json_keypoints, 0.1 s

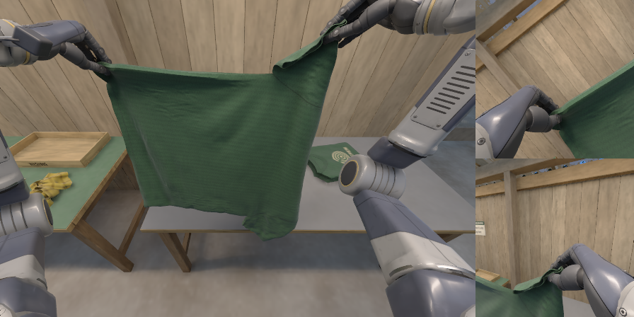R 555 -186 757, 36 70 -61, 86 0 50, 0, tips 15 42 125, 21 52 126, 3 50 127, -12 47 122, -28 49 109. L 562 309 692, 60 -11 -79, -78 15 -61, 0, tips 16 -43 124, 22 -53 126, 6 -49 127, -12 -47 122, -28 -48 109. Base. Head 0 42. Camera 117 1 814, 74 0 -67, 0 -100 0
{"right": {"points": [511.9, -269.9, 830.5, 546.8, -185.5, 751.9, 564.0, -185.6, 762.0], "thumb": [15.4, 42.3, 124.8], "index": [21.5, 51.9, 125.7], "middle": [2.9, 49.6, 127.0], "ring": [-12.2, 47.2, 121.8], "little": [-27.9, 49.1, 109.3]}, "left": {"points": [490.1, 323.0, 786.9, 554.7, 310.7, 686.0, 570.2, 307.8, 698.3], "thumb": [15.6, -43.0, 124.3], "index": [21.9, -53.3, 126.4], "middle": [5.7, -49.2, 126.6], "ring": [-12.3, -47.0, 121.9], "little": [-28.0, -48.4, 109.4]}, "base": [0.0, 0.0, 0.000], "head": [0.002, 0.734]}

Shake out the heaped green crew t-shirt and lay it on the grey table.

{"right": {"points": [513.3, -271.2, 830.1, 548.2, -186.8, 751.6, 565.4, -186.8, 761.8], "thumb": [20.6, 81.0, 102.9], "index": [19.0, 30.6, 115.0], "middle": [5.4, 35.7, 119.0], "ring": [-12.2, 48.0, 121.8], "little": [-27.9, 49.8, 109.3]}, "left": {"points": [491.4, 322.2, 786.7, 556.0, 309.9, 685.8, 571.5, 307.0, 698.1], "thumb": [20.1, -80.0, 103.6], "index": [19.0, -29.9, 115.2], "middle": [4.9, -35.8, 119.5]}, "base": [0.9, -0.1, 0.000]}
